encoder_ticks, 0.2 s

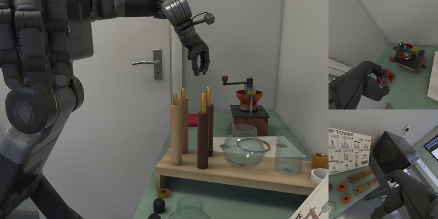R joints 116 102 -96 132 -120 105 -100, 287 -501 348, 0 0 -100, 50 -87 0, 96, tips 15 -12 123, 21 106 124, 4 106 125, -13 107 122, -28 104 102. L joints 92 44 -99 122 62 -110 136, 407 230 244, 0 -1 -100, -49 -87 1, 20, tips 15 -29 124, 24 -65 125, 6 -64 125, -10 -43 56, -22 -42 51. Torso joints 372. Base. Camera 440 -759 377, -15 95 -26, 99 15 -3
3367,3213,953,3545,688,3238,906,96,15,-12,123,21,106,124,4,106,125,-13,107,122,-28,104,102,3099,2551,920,3432,2757,800,3590,20,15,-29,124,24,-65,125,6,-64,125,-10,-43,56,-22,-42,51,372,0,0,2048

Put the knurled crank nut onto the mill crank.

3382,3214,941,3544,687,3241,904,96,15,-12,123,21,106,124,4,106,125,-13,107,122,-28,104,102,3187,2506,837,3272,2814,873,3549,5,17,-47,118,23,-55,122,5,-55,121,-10,-42,56,-21,-41,52,372,0,0,2048
